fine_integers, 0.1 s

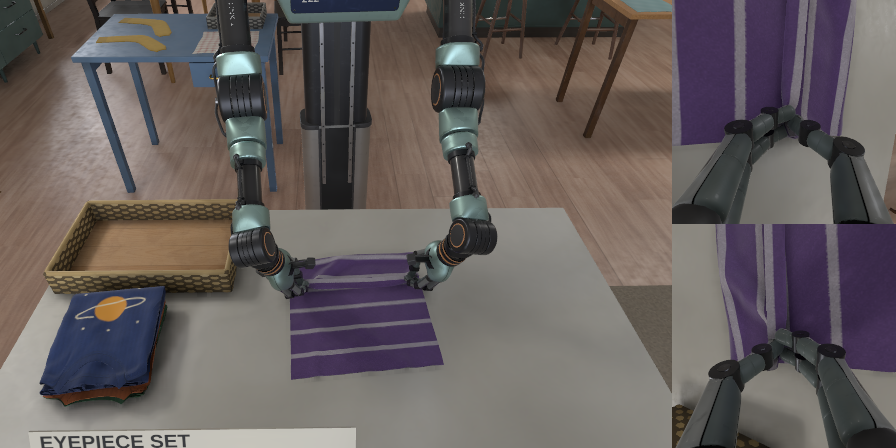R 433 -130 35, -35 35 -87, 93 0 -37, 0, tips 0 -9 145, 12 -1 146, -12 2 147. L 438 135 33, -36 -33 -88, -93 0 38, 0, tips 0 13 145, 12 3 146, -12 -1 147. Base. Camera 1181 -115 872, -75 7 -66, 9 100 0
43348,-13033,3476,-19220,-17880,205,0,0,-900,14547,1151,-101,14624,-1151,221,14734,43755,13484,3306,19233,-18047,-500,0,0,1258,14508,1152,330,14552,-1151,-69,14657,0,0,0

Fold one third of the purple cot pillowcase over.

43804,-13051,3273,-19290,-18075,-163,0,0,-341,14305,1152,-408,14439,-1151,-389,14427,44113,13468,3082,19354,-18261,-203,0,0,925,14337,1151,398,14453,-1151,376,14426,1,6,0
